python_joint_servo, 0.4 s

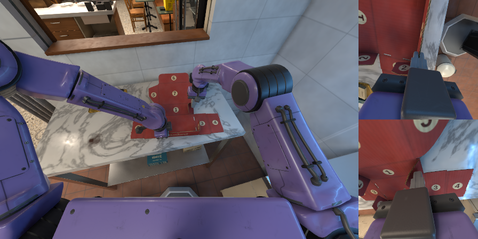R joints 119 -14 5 62 28 -65 23, 613 -85 64, -1 11 -99, 6 -99 -11, 0. L joints 138 14 36 124 -64 -35 7, 415 68 65, 19 -12 -98, -98 -7 -18, 3. Torso joints 807. Base. Head 0 55. Camera 121 0 612, 57 0 -82, 0 -100 0
right.servo_j([2.078, -0.240, 0.090, 1.083, 0.482, -1.138, 0.402])
right.gripper.move(0.000)
left.servo_j([2.402, 0.237, 0.622, 2.167, -1.117, -0.613, 0.116])
left.gripper.move(0.003)
torso.move(0.807)
base.move(0.000, 0.000, 0.000)
head.move(-0.001, 0.961)

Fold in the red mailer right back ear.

right.servo_j([1.924, -0.299, 0.146, 0.862, 0.301, -1.226, 0.623])
left.servo_j([2.395, 0.246, 0.628, 2.164, -1.109, -0.621, 0.095])
left.gripper.move(0.000)
